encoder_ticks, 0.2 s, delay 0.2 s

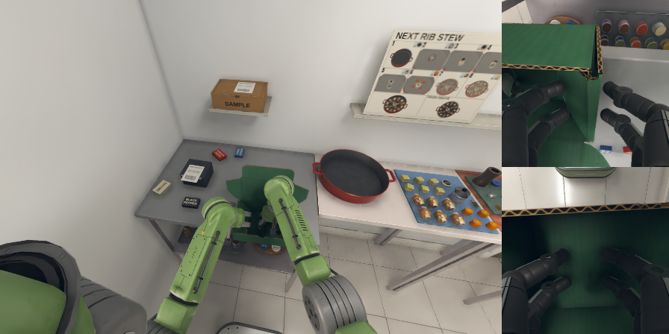R joints -25 -6 64 39 41 -120 -25, 490 -6 18, 1 0 -100, -2 100 0, 35, tips 18 -25 147, 18 26 146, -18 25 146, -18 -25 147. L joints -9 -41 65 81 28 -93 -52, 486 133 50, 46 -7 -88, 0 100 -8, 42, tips 18 27 147, 18 -31 146, -18 -27 147, -18 27 147. Torso joints 785. Base. Camera 107 14 754, 68 12 -72, 18 -98 0
1764,1984,2772,2495,2511,687,1759,35,18,-25,147,18,26,146,-18,25,146,-18,-25,147,1946,1587,2782,2974,2364,992,1455,42,18,27,147,18,-31,146,-18,-27,147,-18,27,147,785,0,0,2048

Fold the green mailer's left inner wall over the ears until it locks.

1765,1983,2753,2496,2502,708,1747,54,18,-27,147,18,43,150,-18,26,147,-18,-31,149,1977,1713,2831,2784,2526,753,1545,41,18,28,147,18,-30,146,-18,-27,147,-18,28,147,783,0,0,2048
